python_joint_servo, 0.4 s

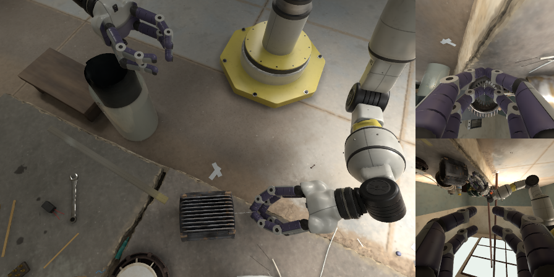R joints 102 56 -114 107 6 38 -24, 680 -112 536, 1 98 -17, -100 1 0, 39, tips 29 -33 235, 29 33 235, -29 33 235, -29 -33 234. L joints 22 13 17 101 54 -88 -144, 790 407 258, 51 -58 -63, 74 67 -2, 0, tips 30 10 236, 29 -10 236, -29 -12 236, -29 11 236. Torso joints 179. Camera 985 324 1072, -32 -26 -91, -64 77 1
right.servo_j([1.786, 0.984, -1.989, 1.865, 0.102, 0.668, -0.415])
right.gripper.move(0.039)
right.move_thumb(0.029, -0.033, 0.235)
right.move_index(0.029, 0.033, 0.235)
right.move_middle(-0.029, 0.033, 0.235)
right.move_ring(-0.029, -0.033, 0.234)
left.servo_j([0.383, 0.220, 0.305, 1.765, 0.940, -1.529, -2.515])
left.gripper.move(0.000)
left.move_thumb(0.030, 0.010, 0.236)
left.move_index(0.029, -0.010, 0.236)
left.move_middle(-0.029, -0.012, 0.236)
left.move_ring(-0.029, 0.011, 0.236)
torso.move(0.179)

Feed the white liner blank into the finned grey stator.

right.move_index(0.029, 0.032, 0.235)
left.servo_j([0.425, 0.148, 0.344, 1.607, 1.099, -1.439, -2.711])
left.move_thumb(0.030, -0.003, 0.230)
left.move_index(0.029, 0.010, 0.228)
left.move_middle(-0.029, 0.007, 0.228)
left.move_ring(-0.029, -0.008, 0.228)
